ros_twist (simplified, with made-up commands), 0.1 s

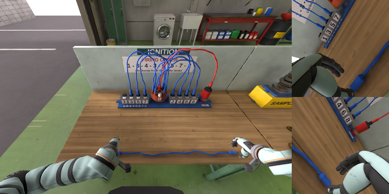R 325 -448 55, 0 -20 -98, 100 0 0, 35, tips 12 16 105, 18 63 106, 4 63 105. L 323 149 58, 0 20 -98, -100 0 0, 39, tips 13 -14 105, 18 -65 106, 4 -65 105. Base. Head 0 38. Camera 133 -1 611, 71 0 -70, 0 -100 0

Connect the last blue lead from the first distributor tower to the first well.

right_twist: {linear: {x: 0.007, y: 0.002, z: -0.077}, angular: {x: 0.00, y: 0.00, z: 0.00}}
right_gripper: {position: 0.025}
right_thumb: {thumb_x: 0.000, thumb_y: 0.000, thumb_z: 0.000}
right_index: {index_x: 0.000, index_y: -0.014, index_z: 0.000}
right_middle: {middle_x: 0.000, middle_y: -0.012, middle_z: 0.000}
left_twist: {linear: {x: 0.010, y: 0.012, z: -0.087}, angular: {x: 0.00, y: 0.00, z: 0.00}}
left_gripper: {position: 0.028}
left_thumb: {thumb_x: 0.001, thumb_y: -0.016, thumb_z: 0.000}
left_index: {index_x: 0.000, index_y: 0.022, index_z: 0.000}
left_middle: {middle_x: 0.000, middle_y: 0.012, middle_z: 0.000}
cmd_vel: {linear: {x: 0.000, y: 0.000}, angular: {z: 0.00}}
head: {pan: 0.00, tilt: 0.00}
